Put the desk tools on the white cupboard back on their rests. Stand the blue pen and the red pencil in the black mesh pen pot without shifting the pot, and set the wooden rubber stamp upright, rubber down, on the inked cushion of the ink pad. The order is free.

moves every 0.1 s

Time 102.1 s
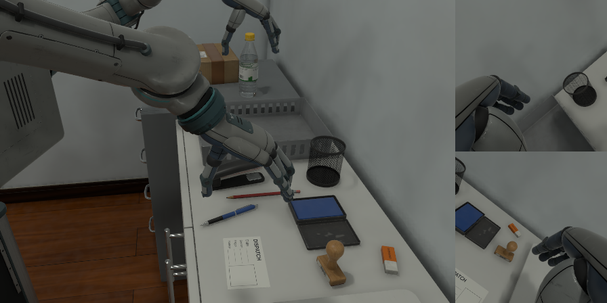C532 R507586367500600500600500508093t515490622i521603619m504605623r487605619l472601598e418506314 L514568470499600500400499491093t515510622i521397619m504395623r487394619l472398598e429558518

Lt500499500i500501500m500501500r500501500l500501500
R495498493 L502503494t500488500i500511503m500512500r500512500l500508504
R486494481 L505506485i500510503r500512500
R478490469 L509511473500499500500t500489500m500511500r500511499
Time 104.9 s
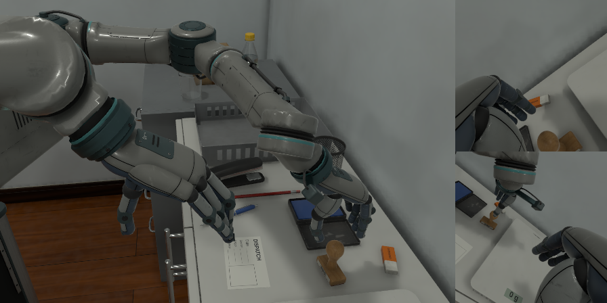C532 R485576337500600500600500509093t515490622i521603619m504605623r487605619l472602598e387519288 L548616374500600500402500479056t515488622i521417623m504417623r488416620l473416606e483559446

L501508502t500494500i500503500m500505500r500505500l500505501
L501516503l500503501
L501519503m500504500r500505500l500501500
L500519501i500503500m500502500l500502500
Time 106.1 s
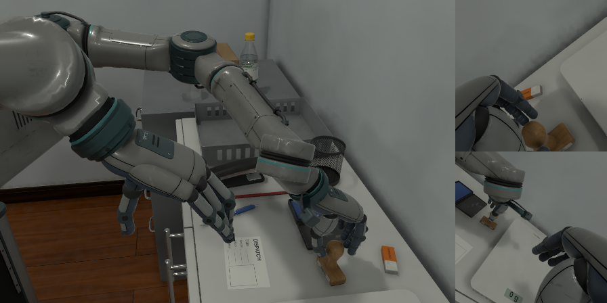C532 R485576337500600500600500509093t515490622i521603619m504605623r487605619l472602598e387519288 L549627375500600500402500479035t515477622i521427623m504427623r488425620l473429608e483564446

Lm500505500r500505500l500508500
Lt500496500i500506500m500505500r500506500l500505500
Lm500505500r500506500l500505500
Lt500496500i500506500m500505500r500506500
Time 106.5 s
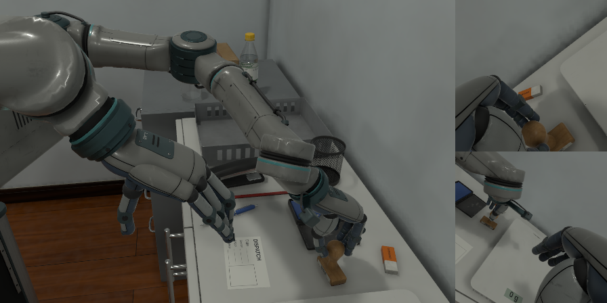C532 R485576337500600500600500509093t515490622i521603619m504605623r487605619l472602598e387519288 L549627375500600500402500479027t515475622i521433623m504432623r488433620l473437608e483564446

Lt500499500i500503500m499500500r500507500l500501500
Lt500493498i500505499m500500499
L500500500t501486496i499507499m500502499
Lt501483495i499509498m501504499
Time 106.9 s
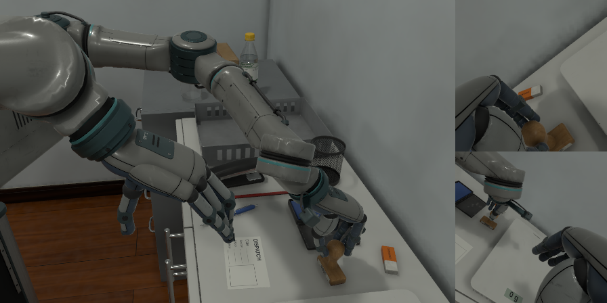C532 R485576337500600500600500509093t515490622i521603619m504605623r487605619l472602598e387519288 L549627375500600500402500479025t515473622i521433623m504432623r488438620l473437608e483564446

Lt501490497i500507498m500503499
hold
hold
hold
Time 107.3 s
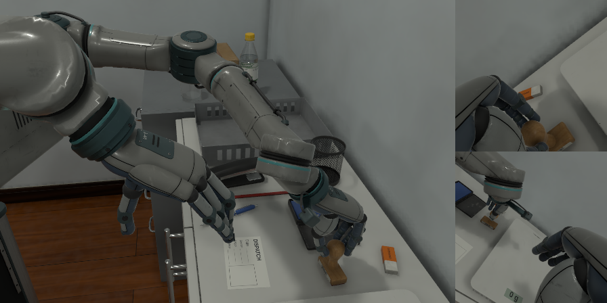C532 R485576337500600500600500509093t515490622i521603619m504605623r487605619l472602598e387519288 L549627375500600500402500479025t515473622i522434623m504433623r488439620l473437608e483564446

hold
L500493500t502489497i499507499
L500485501i499508499
L502480507500495500500
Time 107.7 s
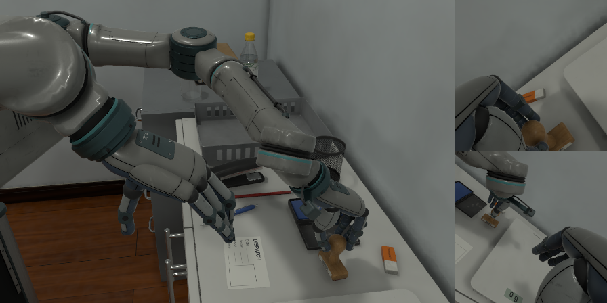C532 R485576337500600500600500509093t515490622i521603619m504605623r487605619l472602598e387519288 L549623375500600500402500478025t515473622i521434623m504432623r488439620l473437608e483562447

L504481513500490500500m500504499
L506485519500485500500e500492502
L507493522500483500500e500496501
L507498523500482500500t501488496i499509498e500497500
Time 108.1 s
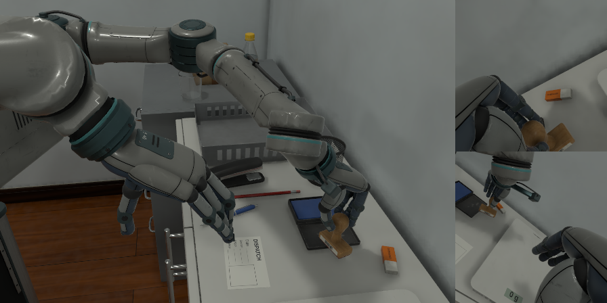C532 R485576337500600500600500509093t515490622i521603619m504605623r487605619l472602598e387519288 L551617383500600499410500457025t515473622i521434623m503433623r488439620l473437608e483559448

L505499522501481500500t502487496e500497498
L504500522501481500500
L503499522500481500500t502486496i500510498m501504499
L503499521500482500500t501486496
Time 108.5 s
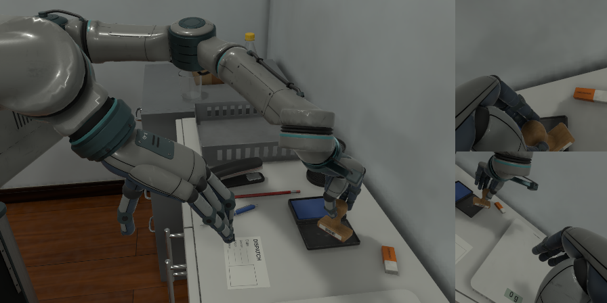C532 R485576337500600500600500509093t515490622i521603619m504605623r487605619l472602598e387519288 L553617393501600500425500433024t516473621i521434623m504433623r488439620l473437608e483558447

L502500521500482500500
L501500520500481500500
L500500519500481500500
L499500518501482501500
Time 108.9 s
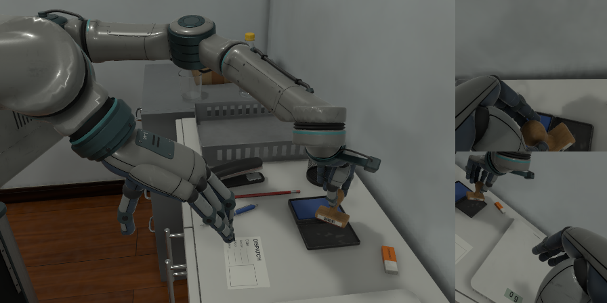C532 R485576337500600500600500509093t515490622i521603619m504605623r487605619l472602598e387519288 L553617402501600500447500415024t515473621i522434623m504433623r488439620l473437608e483557446

L499499518501482501500
L499499517500482500500
L498499517500482500500
L498500516500482500500
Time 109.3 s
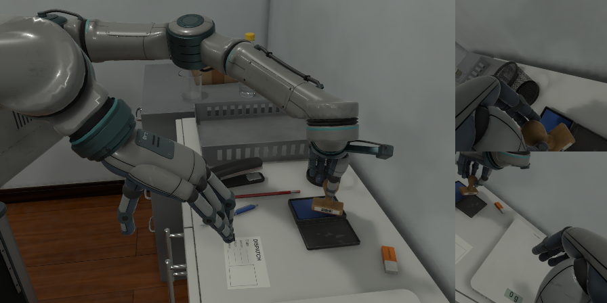C532 R485576337500600500600500509093t515490622i521603619m504605623r487605619l472602598e387519288 L553617409500600500472500404024t515473621i522434623m504433623r488439620l473437608e483556445

L497500515500481500500
L497500514500481500500
L497500513500482500500
L496502512500483501500
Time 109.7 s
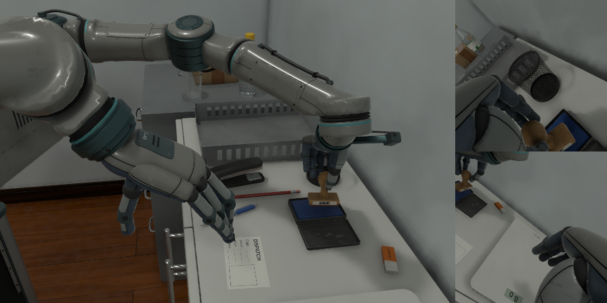C532 R485576337500600500600500509093t515490622i521603619m504605623r487605619l472602598e387519288 L551617415501600500499500400024t515473621i522434623m504433623r488439620l473437608e483556443

L497505510500484501500
L498508505500490500500
L499510502
L500507501
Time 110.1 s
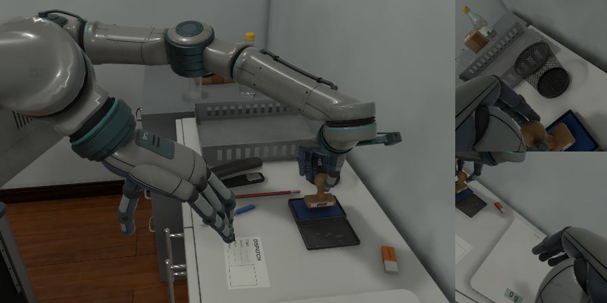C532 R485576337500600500600500509093t515490622i521603619m504605623r487605619l472602598e387519288 L551620417501600500511500401024t515473621i522434623m504433623r488439620l473437608e483558440

hold
hold
L500500499
L500502499
L500505500
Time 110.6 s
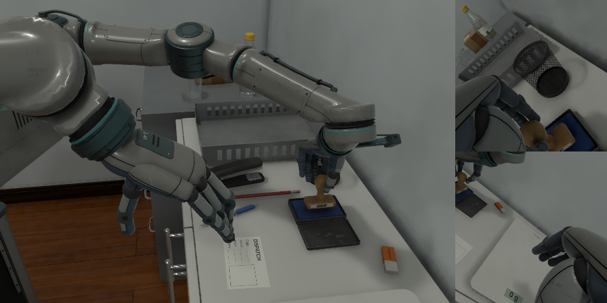C532 R485576337500600500600500509093t515490622i521603619m504605623r487605619l472602598e387519288 L551621417501600500511500401024t515473621i522434623m504433623r488439620l473437608e483559440

L500505500
L500505500
L500504500t502487496
L500504500
